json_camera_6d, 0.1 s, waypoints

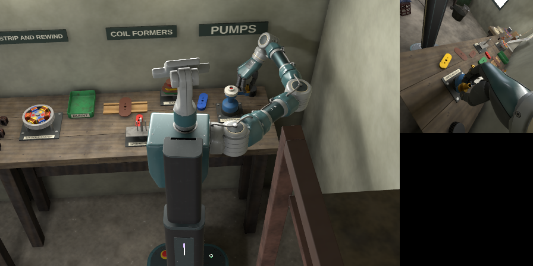R 207 -196 2123, 0 69 72, -86 37 -35, 18, tips 14 30 124, 24 64 125, 6 62 125, -10 40 63, -21 39 58. Base. Camera 1545, 1 -69 -73
{"arm": {"position": [0.207, -0.196, 2.123], "rotation": [0.511, 0.622, -0.593, -0.860, 0.369, -0.353], "gripper": 0.018, "thumb": [0.014, 0.030, 0.124], "index": [0.024, 0.064, 0.125], "middle": [0.006, 0.062, 0.125], "ring": [-0.010, 0.040, 0.063], "little": [-0.021, 0.039, 0.058]}, "base": [0.000, 0.000, 0.000]}

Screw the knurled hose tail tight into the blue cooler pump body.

{"arm": {"position": [0.207, -0.196, 2.122], "rotation": [0.313, 0.687, -0.656, -0.950, 0.224, -0.219], "gripper": 0.004, "thumb": [0.017, 0.049, 0.118], "index": [0.023, 0.056, 0.122], "middle": [0.006, 0.054, 0.121], "ring": [-0.010, 0.040, 0.061], "little": [-0.020, 0.039, 0.056]}, "base": [0.000, 0.000, -0.001]}
